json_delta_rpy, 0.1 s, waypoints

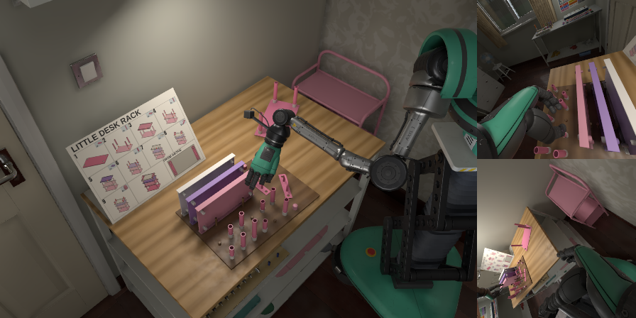R 306 -51 255, -49 86 -13, 64 26 -72, 96, tips 15 -12 123, 21 106 124, 4 106 125, -13 107 122, -28 104 102. L -33 688 171, 9 19 -98, 93 -37 1, 29, tips 15 -25 124, 23 -69 126, 6 -69 125, -10 -40 66, -22 -39 59. Base. Camera -848 728 1152, 68 0 -74, 0 -100 -1

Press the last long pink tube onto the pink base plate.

{"right": {"position": {"x": 0.5, "y": -0.5, "z": -0.1}, "rotation": {"roll": 0.2, "pitch": -0.5, "yaw": 0.0}, "thumb": {"thumb_x": -0.1, "thumb_y": 0.1, "thumb_z": 0.0}}, "left": {"position": {"x": -107.5, "y": -2.0, "z": -6.3}, "rotation": {"roll": -6.6, "pitch": 5.8, "yaw": 15.4}, "thumb": {"thumb_x": 0.1, "thumb_y": 0.2, "thumb_z": 0.0}, "index": {"index_x": -0.2, "index_y": 0.1, "index_z": -0.8}, "middle": {"middle_x": 0.0, "middle_y": 0.6, "middle_z": 0.0}, "ring": {"ring_x": 0.0, "ring_y": -0.1, "ring_z": 0.1}, "little": {"little_x": 0.1, "little_y": 0.7, "little_z": 0.2}}, "base": {"forward": 0.3, "left": -0.3, "turn_left": 0.0}}
